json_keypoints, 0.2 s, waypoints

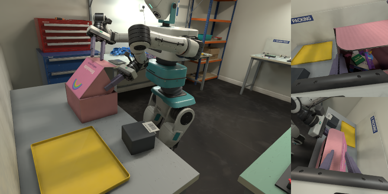R 460 -59 304, 23 63 -74, 89 17 42, 47. L 448 81 168, 86 16 -49, 18 -98 0, 2. Base. Camera 649 922 519, -42 -81 -42, -90 43 6
{"right": {"points": [432.0, -134.9, 392.4, 430.1, -64.5, 289.7, 489.4, -53.3, 317.9]}, "left": {"points": [345.2, 61.3, 226.7, 450.3, 70.0, 168.4, 446.2, 91.8, 168.4]}, "base": [0.0, 0.0, 0.000]}

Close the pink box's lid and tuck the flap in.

{"right": {"points": [444.9, -132.2, 370.3, 440.4, -63.3, 266.6, 500.6, -51.7, 293.3]}, "left": {"points": [346.3, 61.3, 228.7, 450.5, 70.9, 169.1, 446.8, 90.6, 169.1]}, "base": [-0.1, 0.0, 0.000]}
